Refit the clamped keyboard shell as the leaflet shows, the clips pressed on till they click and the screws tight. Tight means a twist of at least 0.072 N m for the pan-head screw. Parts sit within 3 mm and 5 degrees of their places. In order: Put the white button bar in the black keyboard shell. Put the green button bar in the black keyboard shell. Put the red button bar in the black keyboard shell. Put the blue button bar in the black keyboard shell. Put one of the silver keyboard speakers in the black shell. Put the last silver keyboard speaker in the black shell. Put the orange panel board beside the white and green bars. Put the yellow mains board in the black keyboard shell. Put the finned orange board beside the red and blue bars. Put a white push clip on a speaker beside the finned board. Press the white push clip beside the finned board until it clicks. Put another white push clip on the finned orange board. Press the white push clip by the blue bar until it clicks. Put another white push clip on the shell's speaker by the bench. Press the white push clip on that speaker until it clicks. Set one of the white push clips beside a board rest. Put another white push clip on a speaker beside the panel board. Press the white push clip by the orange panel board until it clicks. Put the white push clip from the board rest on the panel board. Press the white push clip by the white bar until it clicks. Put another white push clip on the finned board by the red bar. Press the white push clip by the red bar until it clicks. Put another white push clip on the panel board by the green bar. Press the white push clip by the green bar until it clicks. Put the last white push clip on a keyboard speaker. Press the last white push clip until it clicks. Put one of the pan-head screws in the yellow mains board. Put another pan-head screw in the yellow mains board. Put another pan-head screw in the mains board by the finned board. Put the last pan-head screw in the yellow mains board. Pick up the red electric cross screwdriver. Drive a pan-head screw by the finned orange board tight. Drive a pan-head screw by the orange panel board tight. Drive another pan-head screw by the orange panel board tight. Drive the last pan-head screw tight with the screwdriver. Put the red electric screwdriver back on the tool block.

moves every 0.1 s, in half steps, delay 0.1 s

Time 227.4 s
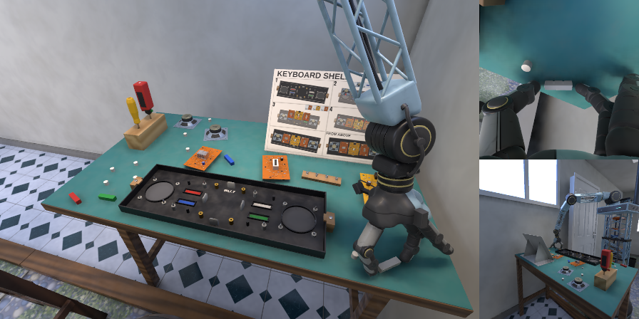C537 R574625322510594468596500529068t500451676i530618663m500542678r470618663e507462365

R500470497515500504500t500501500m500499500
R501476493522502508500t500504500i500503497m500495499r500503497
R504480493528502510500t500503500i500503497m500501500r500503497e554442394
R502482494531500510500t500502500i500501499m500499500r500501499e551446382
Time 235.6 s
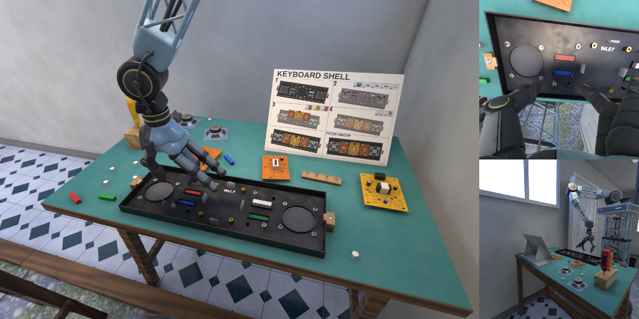C537 R443605374502600504597499477064t500455676i530625657m500542678r470625657e506442365

R395504511504492501500e468560551
R393504510503492500500e460560558
R396506510503492500500
R396510510504492501500
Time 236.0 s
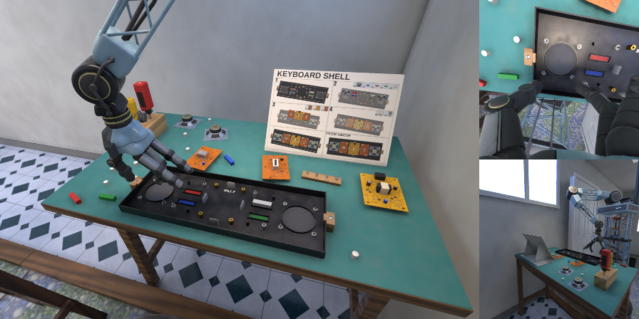C537 R420606376502600506598499483064t500455676i530624657m500542678r470624657e497455377

R397516511504494501500
R400524508503496500500e436576556
R410536508503496500500e439580545
R424544507e446576533
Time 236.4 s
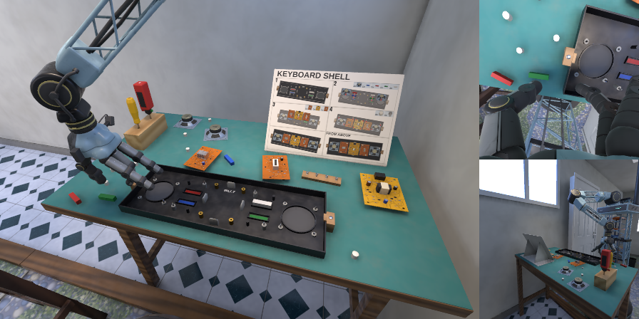C537 R398610378502600508599500487064t500455676i530624657m500542678r470624657e484471390

R455546504
R482540500
R496524499
hold
